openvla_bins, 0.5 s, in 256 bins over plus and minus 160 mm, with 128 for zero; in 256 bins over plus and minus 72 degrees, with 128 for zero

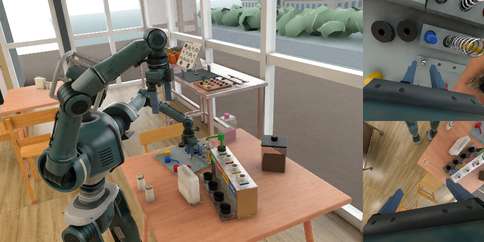R -63 -58 1033, 8 92 38, 30 -39 87, 110. L 54 200 1942, 8 92 38, 53 29 -80, 34. Base. Camera 1804, -8 -92 -38

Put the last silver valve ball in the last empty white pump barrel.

128 128 128 128 128 128 255 130 143 134 128 128 128 51 128 128 128
